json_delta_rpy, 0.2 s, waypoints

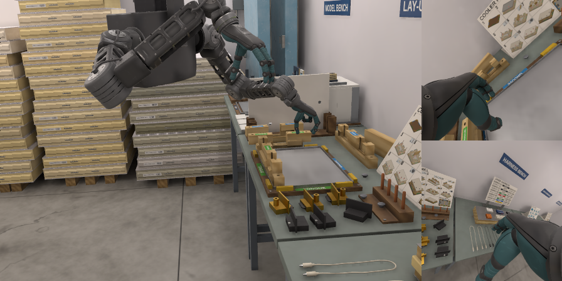R 581 -258 484, 0 0 -100, 100 0 0, 96, tips 15 -12 123, 21 106 124, 4 106 125, -13 107 122. L 440 383 149, -13 12 -98, -76 -65 2, 49, tips 15 -15 124, 24 -79 126, 6 -79 126, -10 -40 66. Base. Camera 1168 -1196 657, -59 75 -30, 80 60 -6

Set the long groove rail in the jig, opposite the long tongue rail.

{"right": {"position": {"x": 0.0, "y": -0.1, "z": 0.0}}, "left": {"position": {"x": 26.3, "y": 48.2, "z": 0.2}, "rotation": {"roll": 2.7, "pitch": 1.7, "yaw": -0.5}, "thumb": {"thumb_x": 0.0, "thumb_y": 0.6, "thumb_z": 0.7}, "index": {"index_x": 0.0, "index_y": -0.2, "index_z": 0.0}, "middle": {"middle_x": 0.0, "middle_y": -0.1, "middle_z": 0.0}, "ring": {"ring_x": 0.0, "ring_y": 0.0, "ring_z": 0.1}}}
